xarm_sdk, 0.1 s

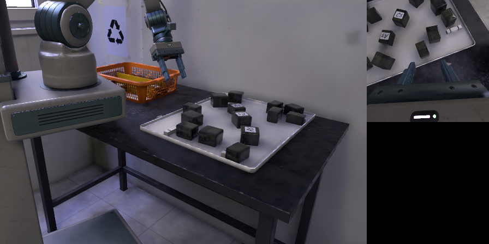R 414 -6 133, 0 -59 -81, -100 1 0, 57. Base. Camera -158 -853 379, 54 75 -38, 82 -58 3
arm.set_servo_cartesian([414.1, -5.8, 133.2, -179.9, -36.1, -90.4])
arm.set_gripper_position(443)
base.move(0.0, 0.0, 0.0)

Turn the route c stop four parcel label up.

arm.set_servo_cartesian([428.0, -61.4, 111.1, -179.5, -43.2, -77.2])
base.move(-0.1, 0.0, 0.0)
